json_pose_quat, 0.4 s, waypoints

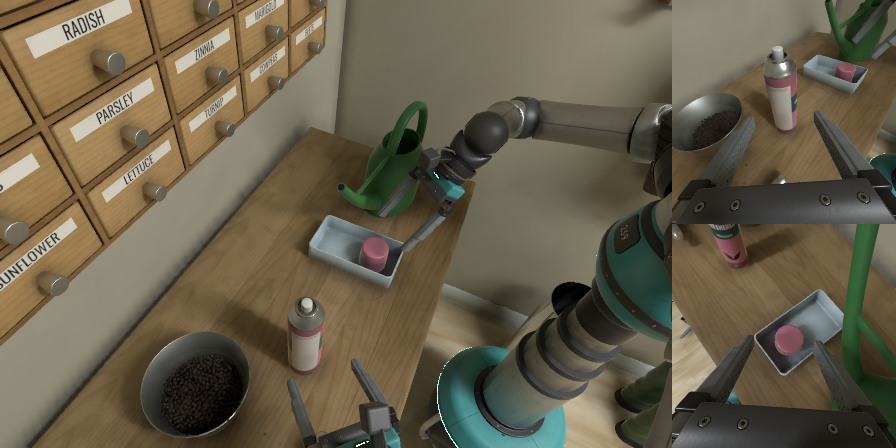R 426 59 120, 38 41 -83, 74 -67 1, 80. L 421 379 138, 61 -63 -47, -72 -70 0, 80. Camera 364 578 691, 22 -62 -75, -91 -41 8
{"right": {"position": [0.426, 0.059, 0.120], "rotation": [0.113, -0.874, -0.389, -0.270], "gripper": 0.080}, "left": {"position": [0.421, 0.379, 0.138], "rotation": [0.200, 0.790, -0.335, 0.474], "gripper": 0.080}}

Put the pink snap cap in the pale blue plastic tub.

{"right": {"position": [0.403, 0.049, 0.143], "rotation": [0.113, -0.874, -0.389, -0.268]}}
